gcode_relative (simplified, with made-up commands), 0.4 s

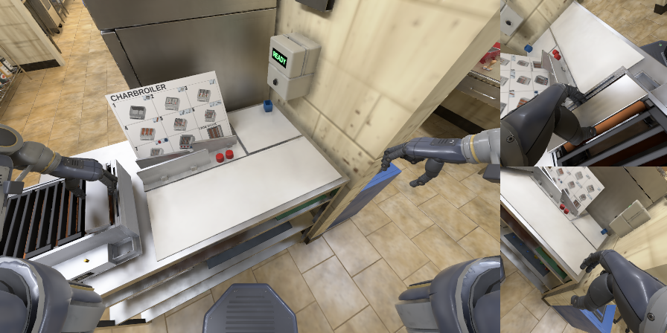R 402 -399 238, 0 0 -100, 76 65 0, 58, tips 15 11 125, 24 83 125, 6 84 125, -10 40 66, -21 39 59. L 401 468 142, -10 19 -98, -43 87 22, 49, tips 16 -14 125, 24 -78 125, 7 -78 125, -10 -43 56, -22 -42 51. Base. Head 0 52. Camera 108 2 648, 61 0 -79, 0 -100 0

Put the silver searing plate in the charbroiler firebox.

T1 G91 G1 X0.0 Y0.0 Z0.0 A0.0 B0.0 C0.0 S57.6
T2 G91 G1 X-0.9 Y3.8 Z-5.4 A-9.7 B-4.9 C0.4 S33.9
T2 M100 (thumb) -1.2 -0.1 -0.9
